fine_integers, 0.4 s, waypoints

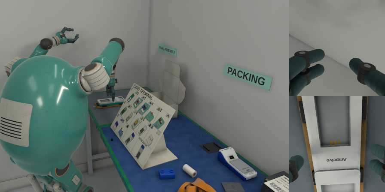R 557 -22 63, 2 1 -100, 70 71 1, 89, tips 0 -54 145, 12 52 146, -12 52 147. L 567 279 491, 95 -19 23, -7 61 79, 33, tips 0 26 146, 12 -24 147, -12 -25 147. Base. Camera -792 -803 659, 87 34 -35, 37 -93 4
55659,-2219,6318,11875,28951,174,8870,0,-5363,14510,1152,5213,14622,-1152,5221,14655,56684,27926,49093,7415,11460,6292,3296,0,2551,14577,1152,-2441,14668,-1151,-2467,14675,0,0,0

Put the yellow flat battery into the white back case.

55549,-2374,6775,11746,29010,177,7580,0,-4363,14510,1152,4613,14622,-1151,4721,14655,56689,27910,49102,7417,11461,6290,3289,0,2521,14577,1152,-2435,14668,-1152,-2427,14671,11,-10,-1
